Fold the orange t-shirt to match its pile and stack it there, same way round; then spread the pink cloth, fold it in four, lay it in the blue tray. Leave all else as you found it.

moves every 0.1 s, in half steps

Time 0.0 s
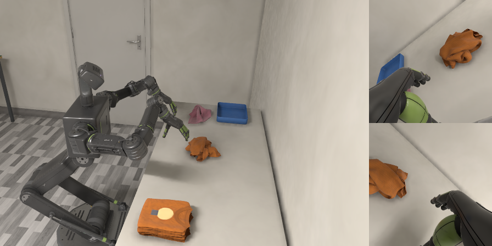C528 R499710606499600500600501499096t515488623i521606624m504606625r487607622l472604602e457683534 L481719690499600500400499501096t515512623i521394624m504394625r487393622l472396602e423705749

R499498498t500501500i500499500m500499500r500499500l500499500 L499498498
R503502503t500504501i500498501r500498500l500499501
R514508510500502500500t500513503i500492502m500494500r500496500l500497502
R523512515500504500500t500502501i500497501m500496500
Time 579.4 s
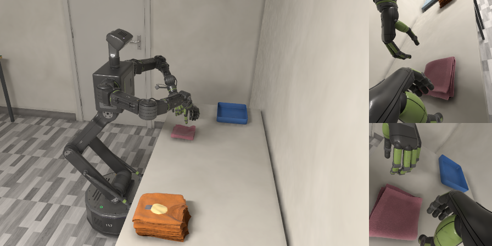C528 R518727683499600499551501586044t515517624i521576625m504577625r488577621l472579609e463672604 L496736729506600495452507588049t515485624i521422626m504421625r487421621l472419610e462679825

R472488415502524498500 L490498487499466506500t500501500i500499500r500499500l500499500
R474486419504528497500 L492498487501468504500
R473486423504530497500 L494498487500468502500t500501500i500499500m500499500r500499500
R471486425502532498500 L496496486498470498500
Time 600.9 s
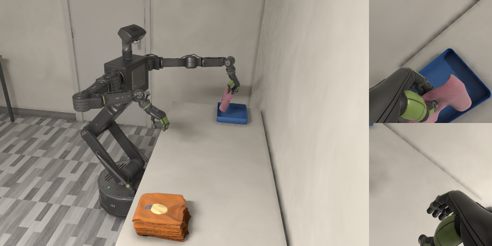C528 R477718643509600498597491477044t515517624i521576625m504577625r488577621l472579609e377672621 L593714775463593505408463514007t516461623i522439626m503439625r487445622l473444609e521672810

hold
hold
L497498499
hold
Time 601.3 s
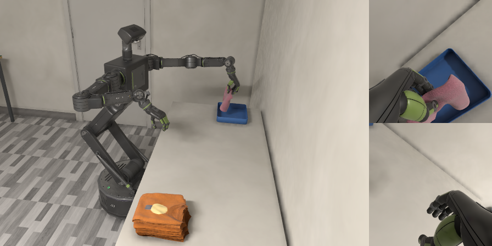C528 R477718643509600498597491477044t515517624i521576625m504577625r488577621l472579609e377672621 L593714774463593505408463514007t516461623i522439626m503439625r487445622l473444609e521672810

hold
hold
hold
hold
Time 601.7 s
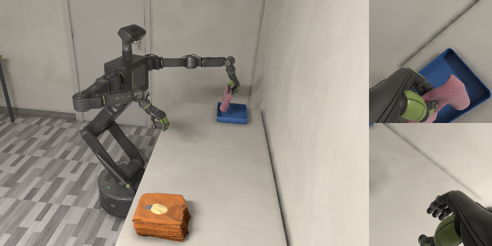C528 R477718643509600498597491477044t515517624i521576625m504577625r488577621l472579609e377672621 L593714774463593505408463514007t516461623i522439626m503439625r487445622l473444609e521672810

hold
hold
hold
hold
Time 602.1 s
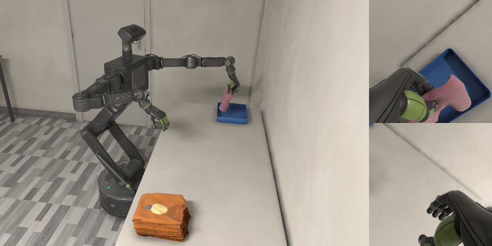C528 R477718643509600498597491477044t515517624i521576625m504577625r488577621l472579609e377672621 L593714774463593505408463514007t516461623i522439626m503439625r487445622l473444609e521672810

hold
hold
L498504501501500502500
L499510503
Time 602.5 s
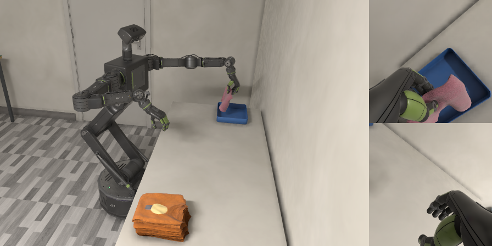C528 R477718643509600498597491477044t515517624i521576625m504577625r488577621l472579609e377672621 L593715774463593505408462514007t516461623i522439626m503439625r487445622l473444609e521672809

L501516502501500502500
L502516504501500502500
L502518504501500502500
L502518504502500504500
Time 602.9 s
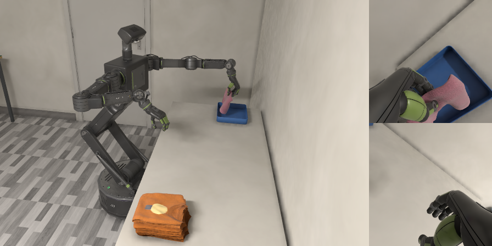C528 R477718643509600498597491477044t515517624i521576625m504577625r488577621l472579609e377672621 L593720775461592506409460513007t516461623i522439626m503439625r487445622l473444609e521673807

L503520501
L503520501501500502500
L503522503501500502500
L504522500
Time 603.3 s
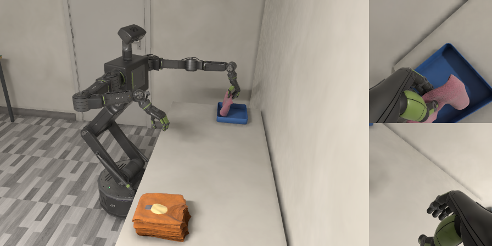C528 R477718643509600498597491477044t515517624i521576625m504577625r488577621l472579609e377672621 L594724775459591507410459513007t516461623i522439626m503439625r487445622l473444609e522675803

L503522501
L502522499499500498500
L506520499498500495500
L508516499499500492500
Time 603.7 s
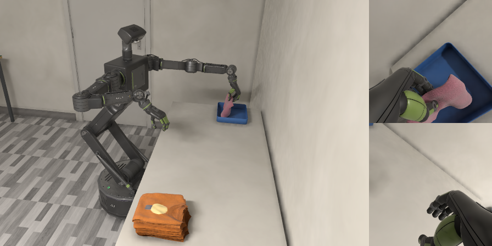C528 R477718643509600498597491477044t515517624i521576625m504577625r488577621l472579609e377672621 L596730774461592506409461514007t516461623i522439626m503439625r487445622l473444609e522677802

L513514501498500490500
L517510499497500488500
L520508500499498487500
L520510500499498487500m501508497
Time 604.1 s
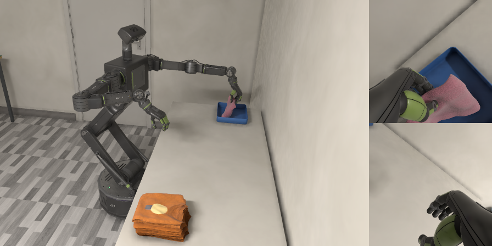C528 R477718643509600498597491477044t515517624i521576625m504577625r488577621l472579609e377672621 L601733774469595505406469513007t516460623i522439626m503439625r487445622l473444609e522679802

L517512499499500487500
L514512498498502490500
L513512501498500490500
L513512499500500489500r500501500
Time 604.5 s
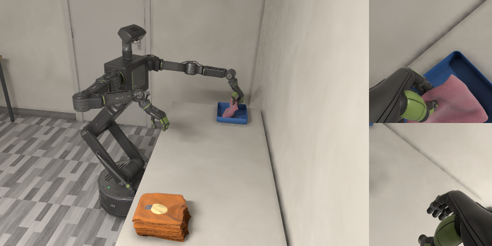C528 R477718643509600498597491477044t515517624i521576625m504577625r488577621l472579609e377672621 L605736773477597504404477514006t516460623i522439626m504439626r487445622l473444609e521681802

L511512500500500489500
L508512499498500490500e500504509
L507512501499500492500
L505508502499500492500
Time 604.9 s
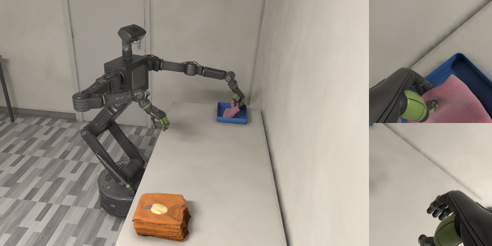C528 R477718643509600498597491477044t515517624i521576625m504577625r488577621l472579609e377672621 L607739773483599503403483515006t516460623i522439626m504439626r487445622l473444609e521682804

L501504502
hold
L497498499
hold
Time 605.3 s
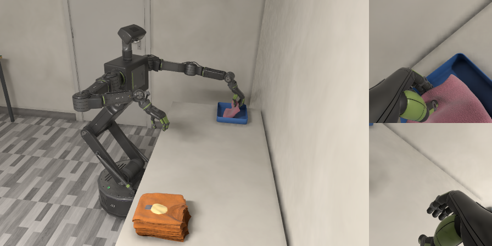C528 R477718643509600498597491477044t515517624i521576625m504577625r488577621l472579609e377672621 L608740773485599503402484514006t516460623i522439626m504439626r487445622l473444609e521683805

L498498501
hold
L500502500499500498500
L504508500498500496500
L506514499498500496500
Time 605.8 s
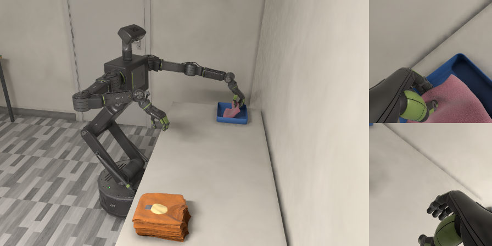C528 R477718643509600498597491477044t515517624i521576625m504577625r488577621l472579609e377672621 L608741773486599502402486515006t516460623i522439626m504439626r487445622l473444609e521684804

L506516499499500494500
L504516500499500494500
L505516502499500494500
L503518501498500495500
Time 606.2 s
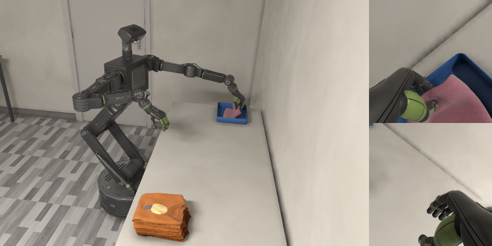C528 R477718643509600498597491477044t515517624i521576625m504577625r488577621l472579609e377672621 L610744773489599502402489515006t516460623i522439626m504439626r487445622l473444609e521686803

L503520501498500496500
L501518502
L500518500501500497500
L501516502
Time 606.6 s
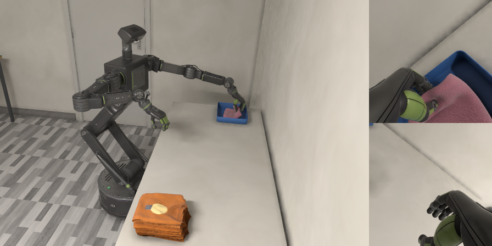C528 R477718643509600498597491477044t515517624i521576625m504577625r488577621l472579609e377672621 L611750772492600501401492515006t516460623i522439626m504439626r487445622l473444609e520688802

L499512503499500498500
L496506502
hold
hold
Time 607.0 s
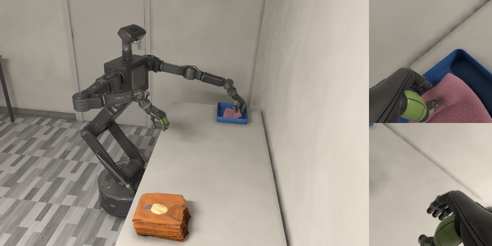C528 R477718643509600498597491477044t515517624i521576625m504577625r488577621l472579609e377672621 L611751772493600501401493515006t516459623i522438626m504439626r487445622l473444609e520689801

L499496503
L501490502499502498500
L501484502
L502480504501502497500
